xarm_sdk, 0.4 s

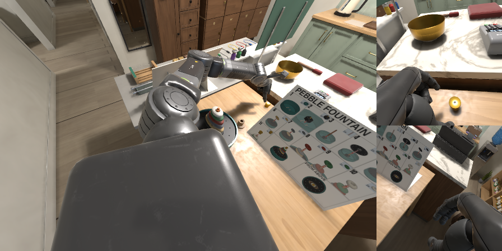R 350 -299 303, -4 13 -99, 94 33 0, 30, tips 15 24 124, 24 69 125, 6 70 125, -10 40 66, -22 40 60. L 603 484 83, 29 -35 -89, -76 -65 1, 43, tips 15 -7 124, 15 -86 126, 6 -44 74, -10 -40 66, -22 -39 59. Base. Head 75 56. Camera 10 69 605, 14 53 -83, 96 -26 0
right.set_servo_cartesian([350.3, -298.8, 303.1, 179.9, -8.1, 109.5])
right.set_gripper_position(268)
right.move_thumb(15.1, 24.1, 124.2)
right.move_index(23.7, 69.2, 125.3)
right.move_middle(6.2, 69.5, 125.4)
right.move_ring(-9.8, 40.4, 65.7)
right.move_little(-21.6, 39.6, 59.5)
left.set_servo_cartesian([603.2, 483.5, 83.3, 179.5, -27.1, -49.0])
left.set_gripper_position(379)
left.move_thumb(15.5, -7.3, 124.4)
left.move_index(15.2, -86.2, 125.8)
left.move_middle(6.4, -44.0, 73.9)
left.move_ring(-10.1, -39.9, 65.7)
left.move_little(-21.7, -39.1, 59.4)
base.move(0.0, 0.0, 0.0)
head.move(74.8, 56.3)

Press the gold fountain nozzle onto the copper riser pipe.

right.set_servo_cartesian([351.0, -299.4, 302.8, 179.9, -8.1, 109.5])
right.move_thumb(15.0, 23.5, 123.9)
right.move_index(23.7, 68.9, 125.3)
right.move_ring(-9.8, 40.4, 65.5)
right.move_little(-21.6, 39.7, 59.3)
left.set_servo_cartesian([637.0, 468.9, 57.3, 180.1, -28.0, -41.9])
left.set_gripper_position(382)
left.move_thumb(15.4, -7.5, 124.4)
left.move_index(15.2, -86.3, 125.8)
left.move_middle(6.4, -43.8, 73.5)
left.move_ring(-10.1, -39.9, 65.8)
left.move_little(-21.5, -39.1, 59.5)
base.move(-0.2, -0.1, 0.0)
